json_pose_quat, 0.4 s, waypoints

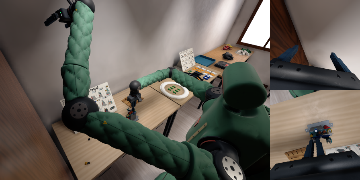R 630 -155 179, 0 -1 -100, 35 94 0, 10. L 1007 76 788, 87 18 -47, 7 -97 -24, 110. Base. Camera 297 570 950, 33 -73 -60, -89 -46 6
{"right": {"position": [0.630, -0.155, 0.179], "rotation": [0.002, 0.177, 0.984, -0.002], "gripper": 0.010}, "left": {"position": [1.007, 0.076, 0.788], "rotation": [0.121, -0.855, 0.030, -0.503], "gripper": 0.110}, "base": [0.000, 0.000, 0.000]}

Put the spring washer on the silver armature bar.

{"right": {"position": [0.630, -0.155, 0.177], "gripper": 0.009}, "left": {"rotation": [0.120, -0.856, 0.030, -0.503]}}
